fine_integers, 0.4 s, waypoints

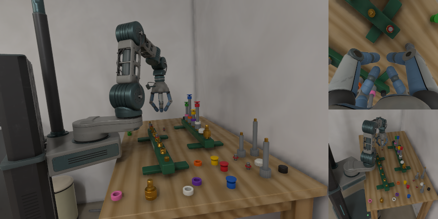R 475 106 986, -1 -1 -100, 47 88 -1, 28, tips 0 -23 157, 23 0 157, 0 24 157, -23 0 158. Base. Camera -65 -806 1150, 52 84 -16, 85 -53 -6
47537,10614,98554,-7637,-30379,121,2800,0,-2329,15702,2343,0,15736,0,2371,15750,-2343,0,15752,0,0,0

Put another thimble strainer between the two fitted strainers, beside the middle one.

53514,18626,87797,-8493,-30252,34,2809,0,-2348,15710,2345,0,15733,0,2328,15702,-2299,0,15725,10,0,-6
